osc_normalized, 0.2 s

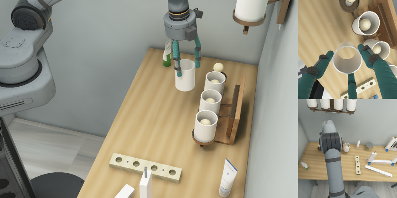R 597 -81 222, 13 -7 -99, 91 -40 15, 70. Camera 120 -940 1010, 26 67 -70, 93 -37 0

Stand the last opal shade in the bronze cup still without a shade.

[0.188, 0.208, 0.075, -0.006, -0.005, 0.020, -0.04]
